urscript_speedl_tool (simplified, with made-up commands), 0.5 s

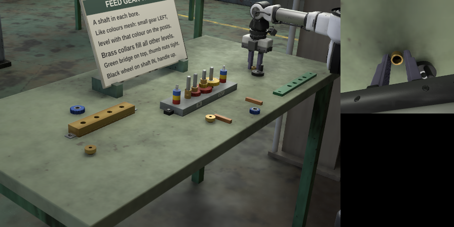R 355 576 1744, 0 100 0, 77 0 -64, 26. Base. Camera 1411, 2 41 91, 100 -4 0

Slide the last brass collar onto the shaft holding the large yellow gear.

speedl(in_tool([-0.004, 0.001, -0.034, 0.00, 0.00, 0.00]), a=5)
rq_move(255)
set_base([0.000, 0.000, 0.000])
